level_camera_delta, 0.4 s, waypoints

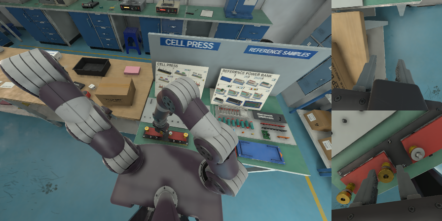R -29 724 283, 0 100 0, 85 0 -52, 37. L -348 649 322, 12 98 13, -39 17 -91, 39. Base. Camera 1639, 0 85 53, 100 0 0

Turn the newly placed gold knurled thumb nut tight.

R499501501500397500484 L500501500500501500500 B500500500
